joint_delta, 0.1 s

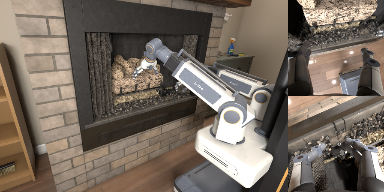R joints 0 98 65 12 -70 -75, 642 -117 655, 45 20 -87, 19 93 32, 49, tips 0 -36 145, 12 30 146, -12 30 146. L joints 26 120 43 28 -89 57, 562 290 849, 61 -22 -76, -27 -96 6, 126, tips 0 75 145, 12 -74 147, -12 -74 147. Torso joints 294. Camera -259 843 1104, 77 -52 -37, -55 -84 3

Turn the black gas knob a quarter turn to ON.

R497476501514576521497t500501500i500504500m500504500 L570516520585500435500
